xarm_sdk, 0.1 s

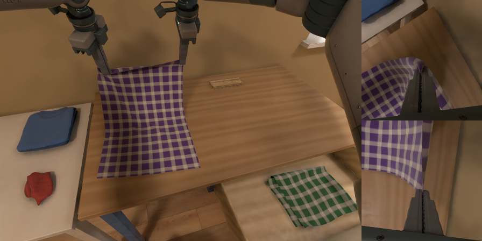R 770 -77 1064, 26 4 -97, 96 7 26, 2. L 723 213 1064, 25 4 -97, 93 -27 23, 2. Base. Head -6 46. Camera 137 -7 1379, 69 -7 -72, -10 -100 0
right.set_servo_cartesian([769.6, -76.8, 1064.5, 165.0, -1.1, 94.4])
right.set_gripper_position(13)
left.set_servo_cartesian([722.8, 212.6, 1063.8, 166.4, -6.0, 75.0])
left.set_gripper_position(13)
base.move(0.0, 0.0, 0.0)
head.move(-5.7, 45.7)

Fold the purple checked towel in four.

right.set_servo_cartesian([764.7, -78.5, 1063.4, 165.0, -1.0, 94.3])
right.set_gripper_position(0)
left.set_servo_cartesian([721.1, 213.4, 1063.6, 166.5, -6.4, 75.0])
left.set_gripper_position(0)
